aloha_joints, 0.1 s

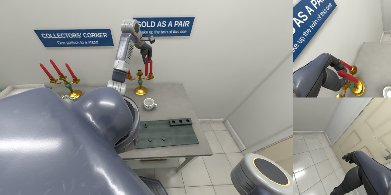R joints -26 72 86 123 -39 -103 -86, 398 -338 192, 0 0 -100, 100 0 0, 96, tips 15 -12 123, 21 106 124, 4 106 125, -13 107 122, -28 104 102. L joints 69 71 -25 71 42 -99 -9, 454 606 324, -1 0 -100, -93 -37 1, 9, tips 14 -32 124, 24 -58 126, 6 -55 125, -10 -43 56, -22 -42 51. Torso joints 621. Base. Head 55 46. Camera 79 68 663, 39 57 -72, 82 -57 0
[1.205, 1.246, -0.430, 1.242, 0.739, -1.733, -0.164, 0.10, 0.014, -0.032, 0.124, 0.024, -0.058, 0.126, 0.006, -0.055, 0.125, -0.010, -0.043, 0.056, -0.022, -0.042, 0.051, -0.457, 1.262, 1.503, 2.151, -0.682, -1.801, -1.503, 1.00, 0.015, -0.012, 0.123, 0.021, 0.106, 0.124, 0.004, 0.106, 0.125, -0.013, 0.107, 0.122, -0.028, 0.104, 0.102, 0.621, 0.000, 0.000, 0.000, 0.963, 0.804]

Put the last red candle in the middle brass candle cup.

[1.226, 1.357, -0.405, 1.020, 0.763, -1.673, -0.293, 0.00, 0.015, -0.043, 0.121, 0.023, -0.051, 0.123, 0.006, -0.051, 0.124, -0.010, -0.043, 0.055, -0.021, -0.041, 0.052, -0.457, 1.263, 1.501, 2.150, -0.683, -1.802, -1.503, 1.00, 0.015, -0.012, 0.123, 0.021, 0.106, 0.124, 0.004, 0.106, 0.125, -0.013, 0.107, 0.122, -0.028, 0.104, 0.102, 0.621, 0.000, 0.000, 0.000, 0.962, 0.804]
